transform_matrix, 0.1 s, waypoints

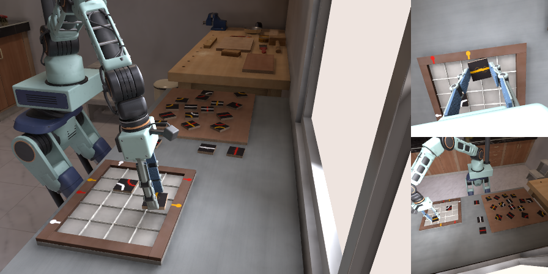R 518 -453 78, 16 4 -99, 14 -99 -1, 54. Base. Camera 761 -1087 573, -17 88 -45, 98 19 2
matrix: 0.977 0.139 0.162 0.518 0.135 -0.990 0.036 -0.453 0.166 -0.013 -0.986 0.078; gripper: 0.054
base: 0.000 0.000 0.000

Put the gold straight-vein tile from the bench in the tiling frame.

matrix: 0.984 0.035 0.172 0.521 0.034 -0.999 0.009 -0.476 0.172 -0.003 -0.985 0.068; gripper: 0.048
